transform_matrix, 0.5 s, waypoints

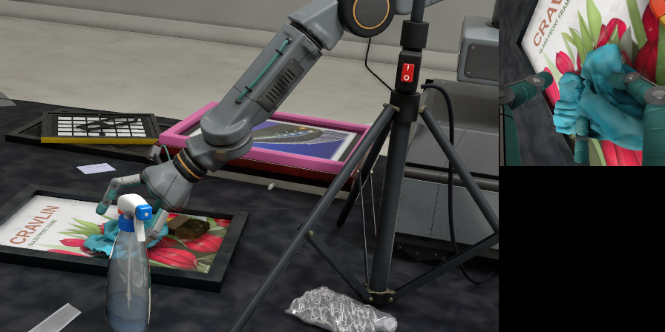R 709 383 43, 65 20 -74, -71 -21 -68, 74, tips 0 -47 147, 38 22 147, -38 22 147. Camera 208 1653 626, 21 -93 -32, -97 -24 8
matrix: 0.287 -0.706 0.647 0.709 -0.958 -0.209 0.197 0.383 -0.004 -0.677 -0.736 0.043; gripper: 0.074; thumb: 0.000 -0.047 0.147; index: 0.038 0.022 0.147; middle: -0.038 0.022 0.147

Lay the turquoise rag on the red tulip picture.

matrix: 0.283 -0.713 0.641 0.704 -0.959 -0.220 0.179 0.381 0.013 -0.665 -0.746 0.079; gripper: 0.091; thumb: 0.000 -0.053 0.146; index: 0.047 0.027 0.147; middle: -0.047 0.027 0.147
